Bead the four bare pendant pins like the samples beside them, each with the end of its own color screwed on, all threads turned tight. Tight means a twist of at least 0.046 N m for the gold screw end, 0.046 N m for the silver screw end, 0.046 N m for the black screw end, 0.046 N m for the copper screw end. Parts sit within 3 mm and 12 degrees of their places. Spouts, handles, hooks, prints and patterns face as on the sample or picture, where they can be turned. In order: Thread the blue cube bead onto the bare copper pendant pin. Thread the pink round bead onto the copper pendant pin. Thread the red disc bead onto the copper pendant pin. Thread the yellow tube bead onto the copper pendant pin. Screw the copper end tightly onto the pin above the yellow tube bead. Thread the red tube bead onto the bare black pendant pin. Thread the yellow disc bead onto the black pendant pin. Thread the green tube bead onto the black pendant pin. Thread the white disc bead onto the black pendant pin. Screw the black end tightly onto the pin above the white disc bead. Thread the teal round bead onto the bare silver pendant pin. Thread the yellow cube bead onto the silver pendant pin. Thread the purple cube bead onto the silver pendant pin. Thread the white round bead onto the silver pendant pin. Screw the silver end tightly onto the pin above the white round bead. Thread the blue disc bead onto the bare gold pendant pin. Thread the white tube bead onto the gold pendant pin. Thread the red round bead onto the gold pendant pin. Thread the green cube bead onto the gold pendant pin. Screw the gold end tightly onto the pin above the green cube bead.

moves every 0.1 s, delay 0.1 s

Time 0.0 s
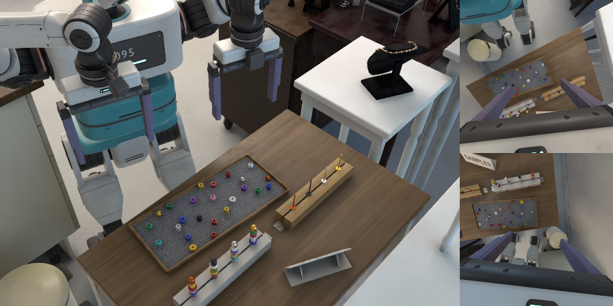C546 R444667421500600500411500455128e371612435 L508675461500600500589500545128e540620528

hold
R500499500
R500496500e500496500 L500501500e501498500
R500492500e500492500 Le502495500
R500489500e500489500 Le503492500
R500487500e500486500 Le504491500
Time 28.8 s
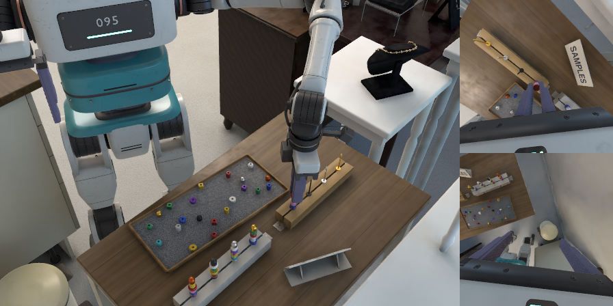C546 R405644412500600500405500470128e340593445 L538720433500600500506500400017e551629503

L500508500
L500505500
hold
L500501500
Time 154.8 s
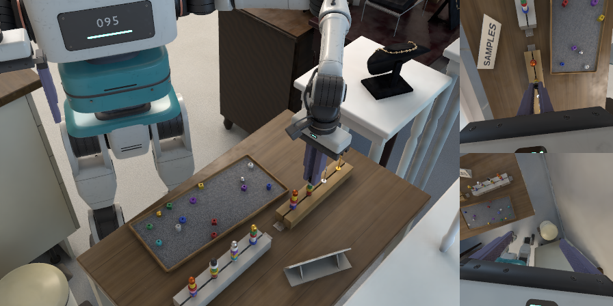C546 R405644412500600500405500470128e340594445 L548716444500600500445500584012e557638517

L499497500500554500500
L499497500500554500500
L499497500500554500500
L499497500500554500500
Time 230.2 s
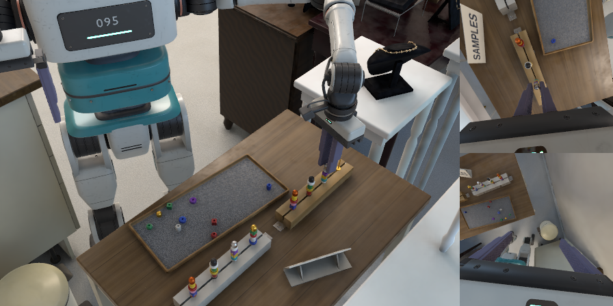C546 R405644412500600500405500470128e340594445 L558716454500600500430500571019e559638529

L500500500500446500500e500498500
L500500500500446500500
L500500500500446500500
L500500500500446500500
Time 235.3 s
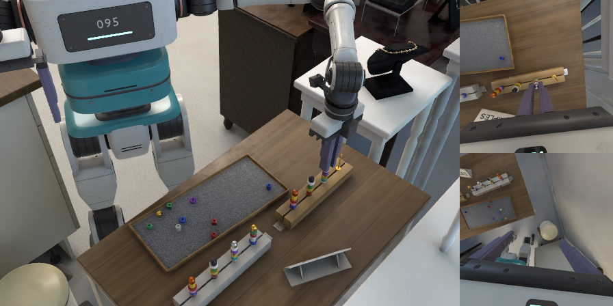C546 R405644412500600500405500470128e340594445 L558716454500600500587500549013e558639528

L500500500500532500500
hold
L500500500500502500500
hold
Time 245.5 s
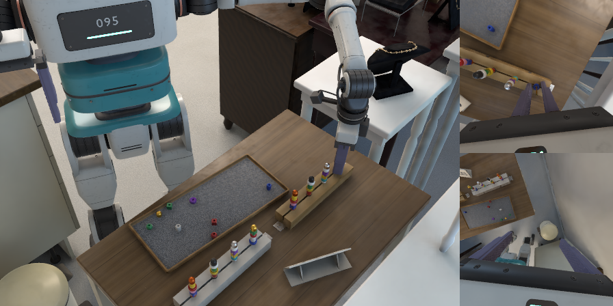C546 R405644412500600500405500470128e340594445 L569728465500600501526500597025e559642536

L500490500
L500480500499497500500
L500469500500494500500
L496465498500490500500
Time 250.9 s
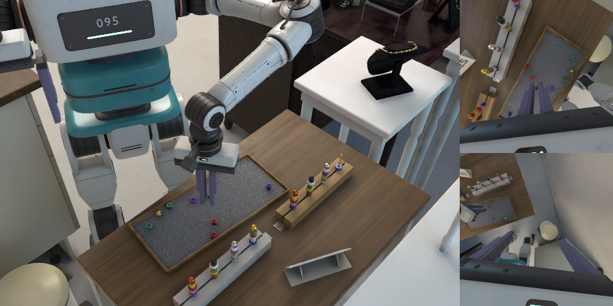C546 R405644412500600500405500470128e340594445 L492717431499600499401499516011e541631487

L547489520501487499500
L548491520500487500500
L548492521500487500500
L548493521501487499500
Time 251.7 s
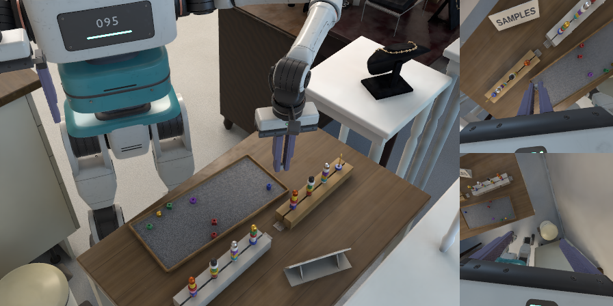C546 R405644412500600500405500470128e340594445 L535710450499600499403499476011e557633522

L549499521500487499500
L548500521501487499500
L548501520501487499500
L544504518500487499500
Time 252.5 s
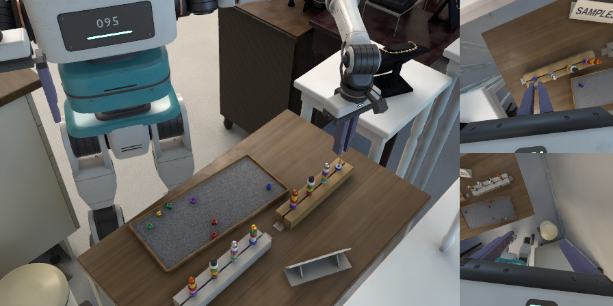C546 R405644412500600500405500470128e340594445 L569713465500600500418500443011e559639539

hold
hold
L499502500
L499503500
L499505500
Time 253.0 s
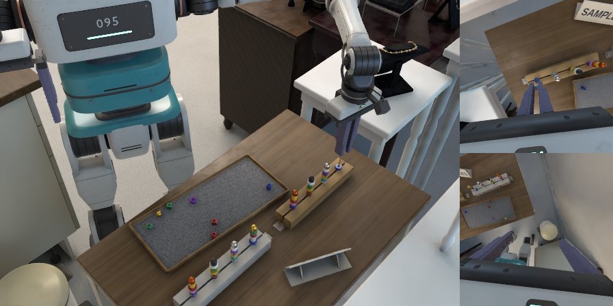C546 R405644412500600500405500470128e340594445 L569714465500600500418500443011e559639539

L500507500
L500510500
L500512500
L500514500
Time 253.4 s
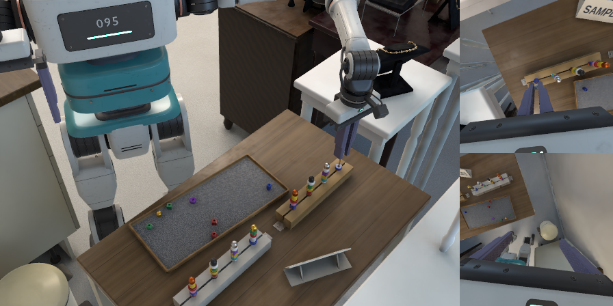C546 R405644412500600500405500470128e340594445 L569718465500600500418500443011e559640539

L500514500
L500514500
L500513500
L500509500
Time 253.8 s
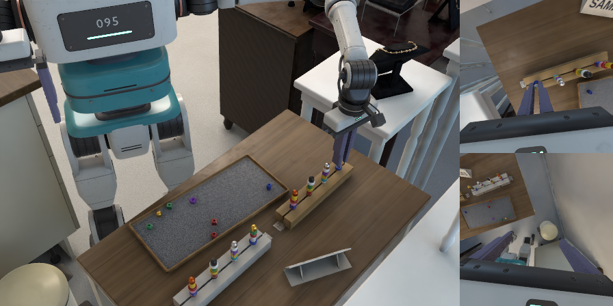C546 R405644412500600500405500470128e340594445 L569724465500600500418500443011e559641538

L500505500e500498497
Le500497498
hold
hold
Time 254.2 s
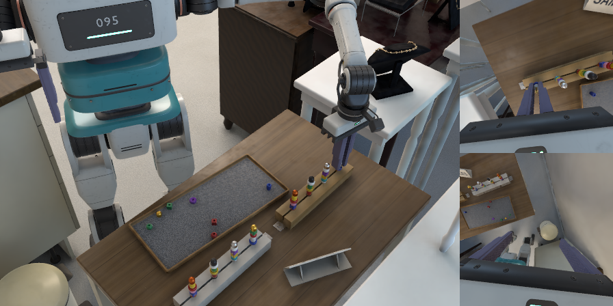C546 R405644412500600500405500470128e340594445 L569726465500600500418500443011e559640537

hold
L500500500500500500510
L500500500500500500507
hold
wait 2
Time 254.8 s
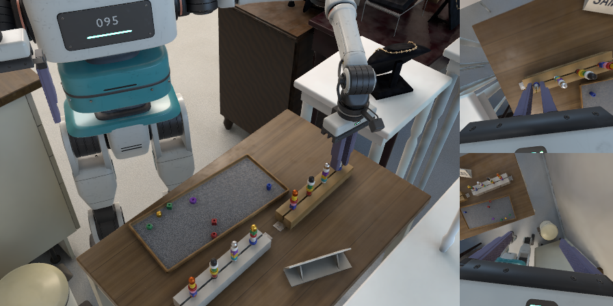C546 R405644412500600500405500470128e340594445 L569726465500600500418500443018e559641537

hold
L500497500
L500492500
L500482500
L500471500
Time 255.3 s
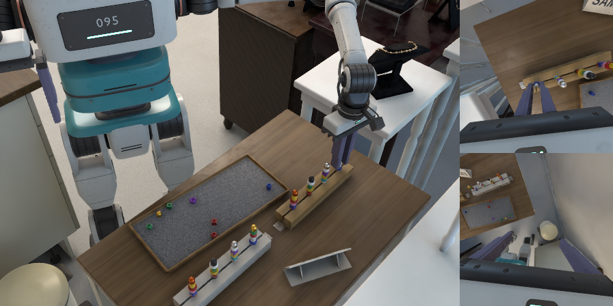C546 R405644412500600500405500470128e340594445 L569724465500600500418500443018e559640538

L495468497
L486471492500499500500
L475480486501499500503
L464489479
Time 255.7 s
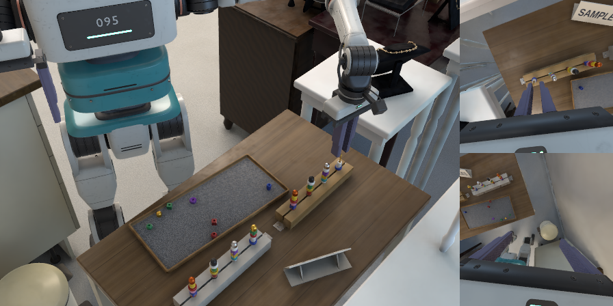C546 R405644412500600500405500470128e340594445 L565710462500600499419500442018e559638536

L458497476e498488474
L457502475500499500500
L457505475
L456509476500499501500
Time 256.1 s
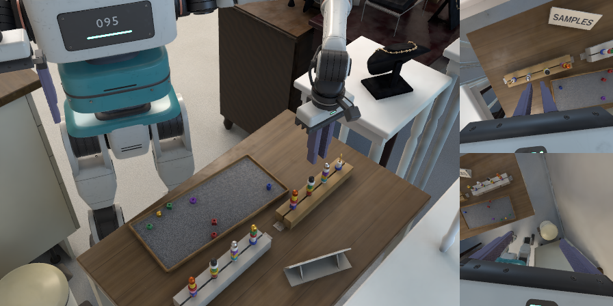C546 R405644412500600500405500470128e340594445 L546709452501600500419501441021e557633523

L457510475
L457511475
L458512476499499500500e487495464
L458513476
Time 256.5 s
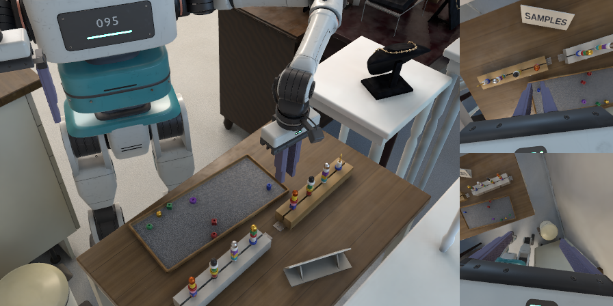C546 R405644412500600500405500470128e340594445 L527714440501600500420501441021e553632507

L458513476
L459514476500499501500
L459515476
L459517476
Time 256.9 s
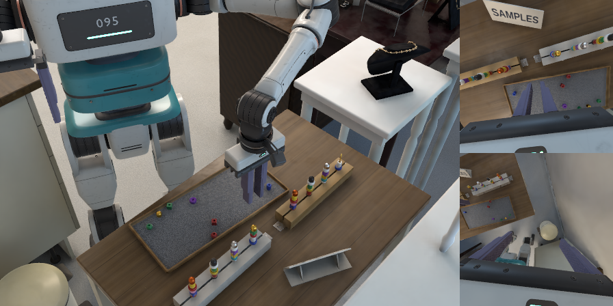C546 R405644412500600500405500470128e340594445 L509720430500600501421501439021e544633490

L461517477
L465516480499499500500
L474514485
L484512491
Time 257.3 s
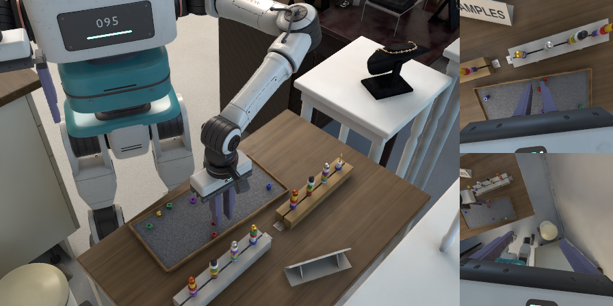C546 R405644412500600500405500470128e340594445 L492728420501600501421501438021e533638477

L493507495e494501495
L498503498
hold
hold
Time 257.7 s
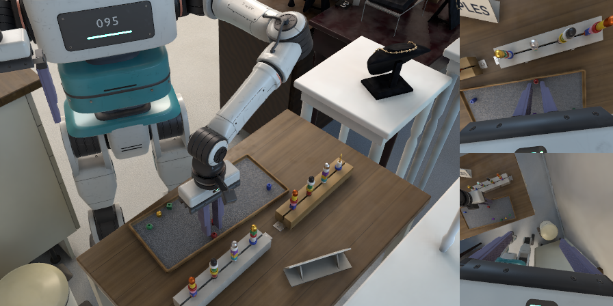C546 R405644412500600500405500470128e340594445 L489731418500600500421500438021e531638475

L500502501500499500500
L500505501500498500500
L500508500
L500510500
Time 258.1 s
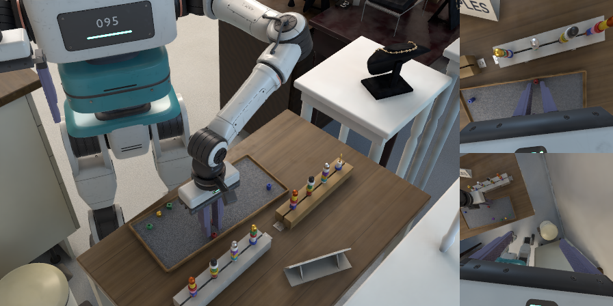C546 R405644412500600500405500470128e340594445 L489733418500600500422500437021e531639475

L500509500
L500507500
hold
hold
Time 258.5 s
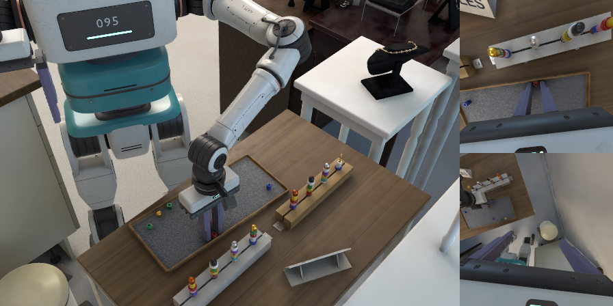C546 R405644412500600500405500470128e340594445 L489736418500600500422500437021e530641475

L500500500500500500488
hold
hold
hold
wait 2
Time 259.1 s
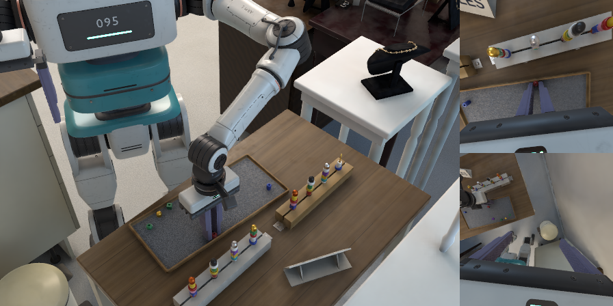C546 R405644412500600500405500470128e340594445 L489736418500600500422500437014e530641475

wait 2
L500494500
L502487501
L509478505
L517471510
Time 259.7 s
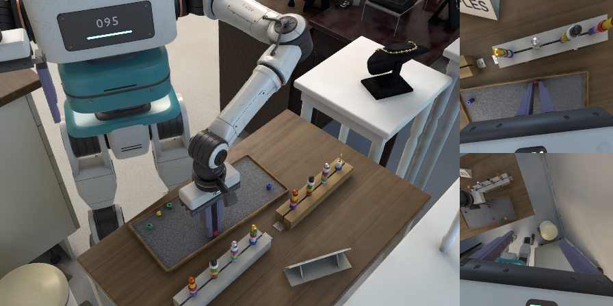C546 R405644412500600500405500470128e340594445 L491730419501600500422500437014e532638477

L527472516
L535476521
L539480524
L541483525501501500500e525491537
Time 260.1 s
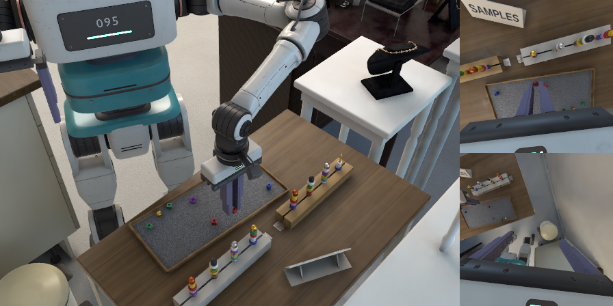C546 R405644412500600500405500470128e340594445 L505719428500600499422500437014e544633490

L541486525e522493537
L542488525501501500500e520498538
L543490525e518499540
L543492525500501500500
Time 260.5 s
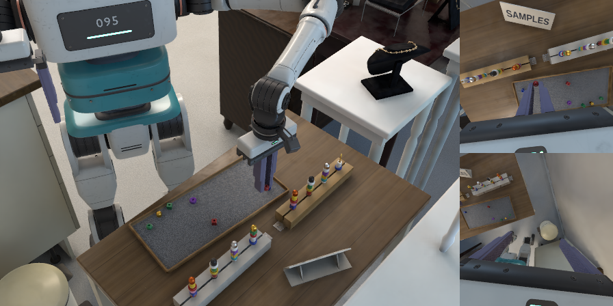C546 R405644412500600500405500470128e340594445 L524713439500600500421499438014e553631508

L542493526500502499500
L543494526
L543495526501501500500
L543496526501501500500
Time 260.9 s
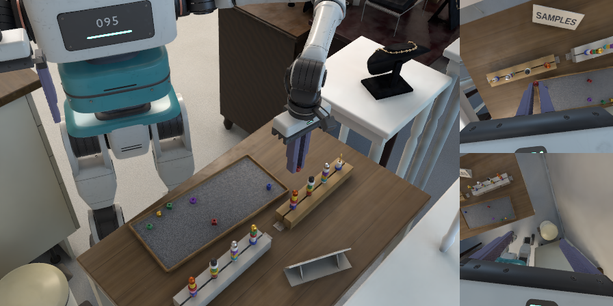C546 R405644412500600500405500470128e340594445 L543710451500600499420499440014e558634525

L543498525
L542501525500501499500
L539504523
L533507520500501500500
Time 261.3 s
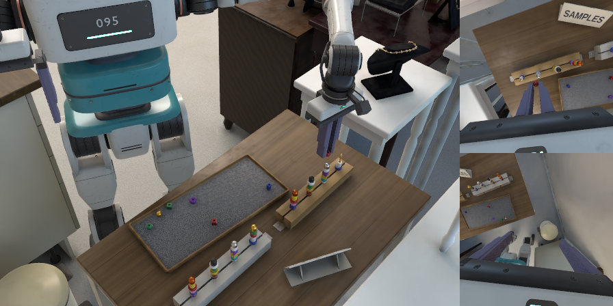C546 R405644412500600500405500470128e340594445 L561711463500600499419499441014e559638538

L522508513
L512508507501501499500
L504505502
L501502500
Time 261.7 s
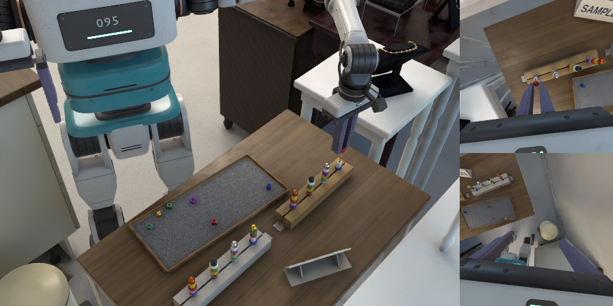C546 R405644412500600500405500470128e340594445 L568714467500600500418500442014e559640541

hold
hold
L500501500
L499503500
L499505500
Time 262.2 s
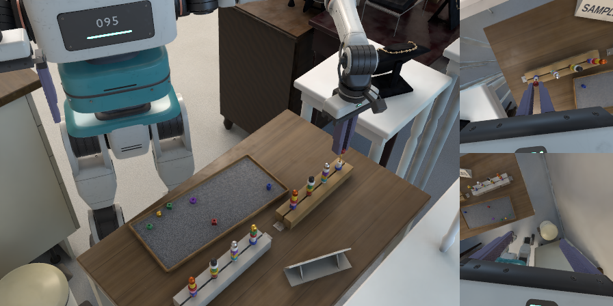C546 R405644412500600500405500470128e340594445 L568714467500600500418500442014e559640541

L500507500
L500509500
L500511500
L500511500
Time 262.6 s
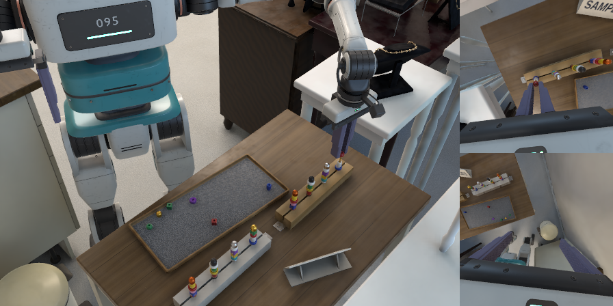C546 R405644412500600500405500470128e340594445 L568718467500600500418500442014e559641540

L500511500
L500508500
L500505500
hold
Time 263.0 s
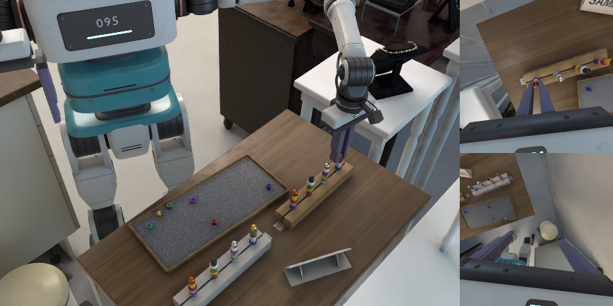C546 R405644412500600500405500470128e340594445 L568722467500600500418500442014e559641540

L500501500
hold
hold
L500500500500500500510
L500500500500500500506
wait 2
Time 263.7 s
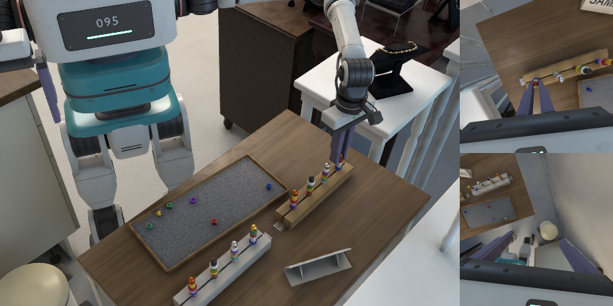C546 R405644412500600500405500470128e340594445 L568722467500600500418500442021e559641540

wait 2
L500499500
L500493500
L499486500e499495502
L496477499e499492502
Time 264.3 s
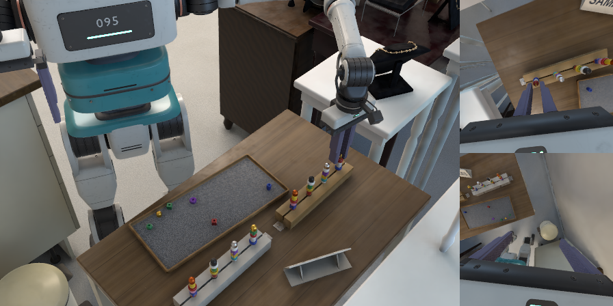C546 R405644412500600500405500470128e340594445 L568720467500600500418500442020e559640540

L491472497500500500506e500495500
L476477493e500496496
L460486489e500493490
L451494486
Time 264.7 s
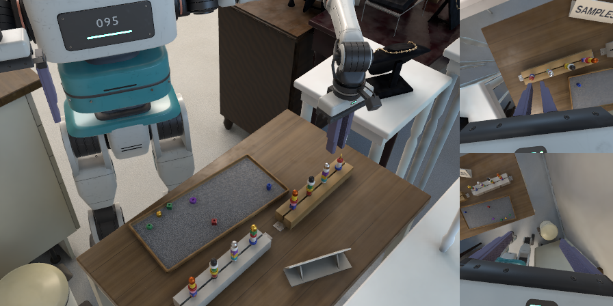C546 R405644412500600500405500470128e340594445 L560710464500600500418500442026e559638539

L448501486
L448505486
L449507486
L449509486e495491467
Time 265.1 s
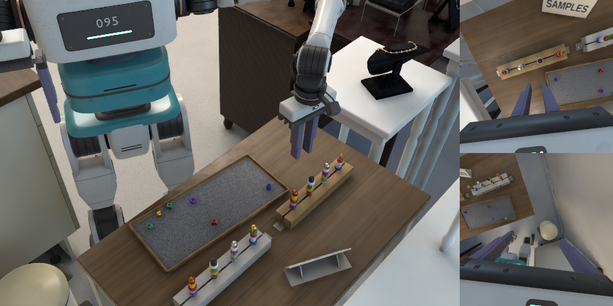C546 R405644412500600500405500470128e340594445 L537711458501600500418501442026e558635527

L448509485e493491464
L449510486e491493463
L449512486e488495460
L449513486e484497457
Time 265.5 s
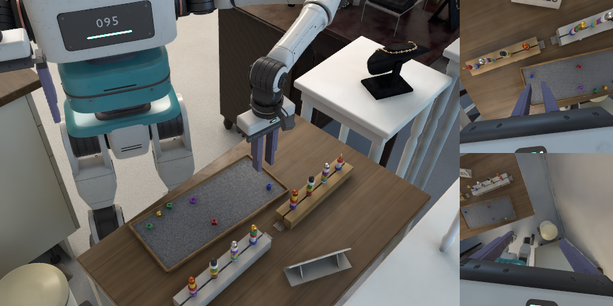C546 R405644412500600500405500470128e340594445 L514715451501600500418501442026e554631510

L449513486e481501457
L450513486e478503458
L450513486e474501459
L450515486
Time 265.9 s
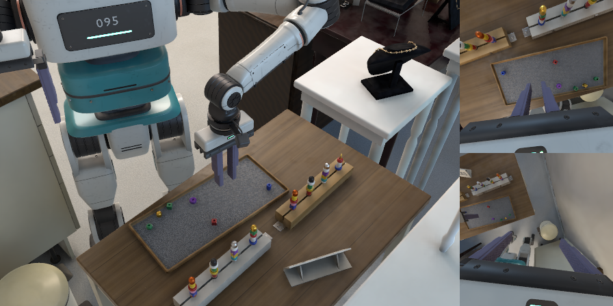C546 R405644412500600500405500470128e340594445 L491721445501600500418501442026e543631490

L450515486
L454515487
L459514489
L471510492
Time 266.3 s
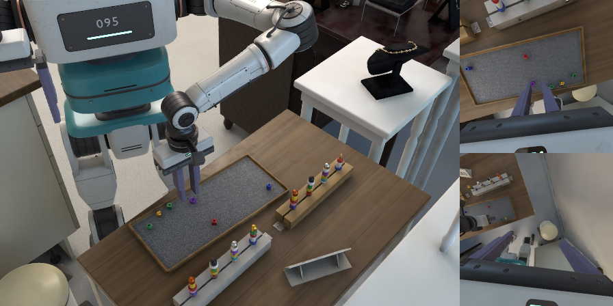C546 R405644412500600500405500470128e340594445 L470728439501600501418501442026e528636474

L483507495
L493504498
L498501499
hold
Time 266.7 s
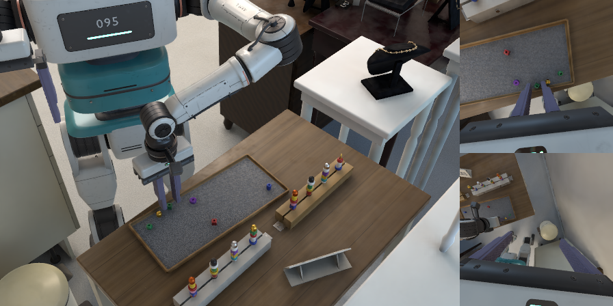C546 R405644412500600500405500470128e340594445 L463731437500600500418500442026e525637471

hold
L501502500
L501505500
L501508500
L500510500
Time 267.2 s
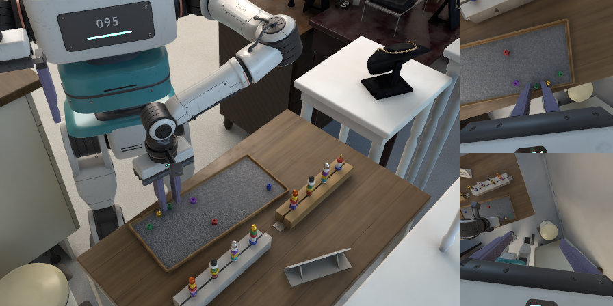C546 R405644412500600500405500470128e340594445 L463732437500600500418500442026e525638471

L500510500
L500507500
hold
hold
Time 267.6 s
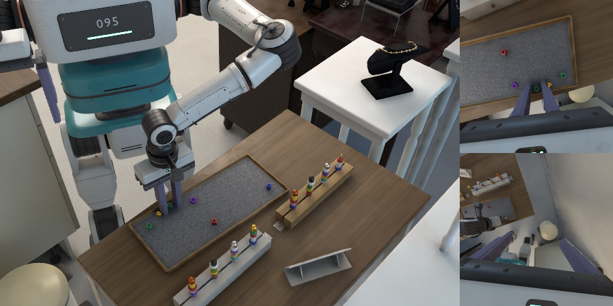C546 R405644412500600500405500470128e340594445 L463736437500600500418500442026e524640470

L500500500500500500483
hold
hold
hold
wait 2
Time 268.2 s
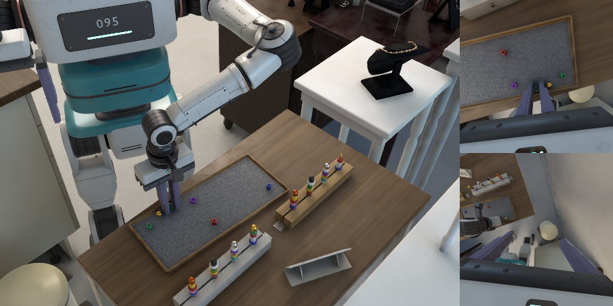C546 R405644412500600500405500470128e340594445 L463736437500600500418500442015e524640470

hold
L500500500500500500494
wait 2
L500494500
L501486500500501500500
L509476502500502500500
L519470505500504500500e517479515
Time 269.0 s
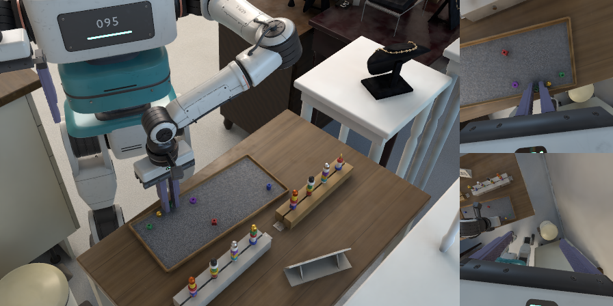C546 R405644412500600500405500470128e340594445 L464731437500600500418500443015e527637472

L532471508500507500500
L542476511500509500500
L547481512501509500500
L549484512501509500500
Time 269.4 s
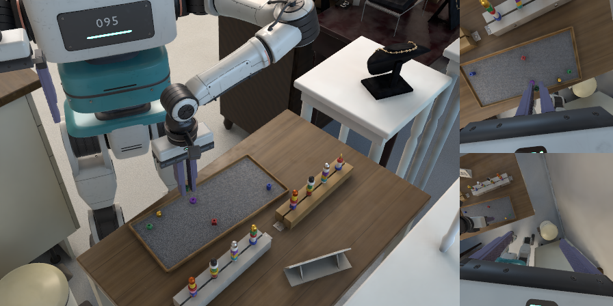C546 R405644412500600500405500470128e340594445 L479719441500600499412499453015e540631486

L549487512501509500500
L550489512500509499500
L550491512500509499500e520500539
L550492512501509499500e518500540
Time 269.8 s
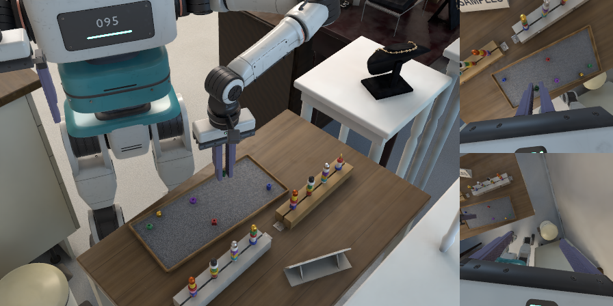C546 R405644412500600500405500470128e340594445 L502714447499600499406499465015e552631505

L551493513501509499500e515504539
L551494512500509499500e512505538
L551496512500509499500
L551496512500509499500
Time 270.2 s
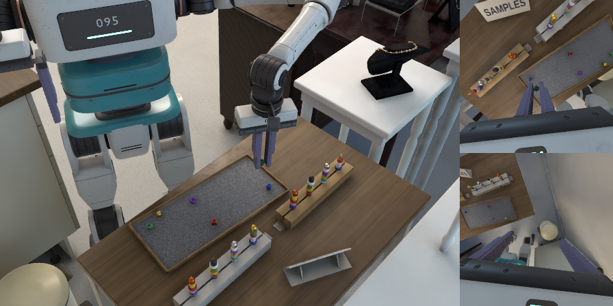C546 R405644412500600500405500470128e340594445 L524711452500600499402499479015e557633522

L551497513500509500500
L551498513501509500500
L551500512501509499500
L550502512500509499500
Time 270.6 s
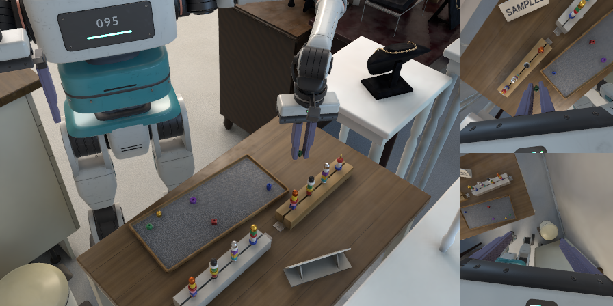C546 R405644412500600500405500470128e340594445 L547709458499600500400499492015e559637533

L547505511500509499500
L542507510500509499500
L528509507500508499500
L514509503500506499500
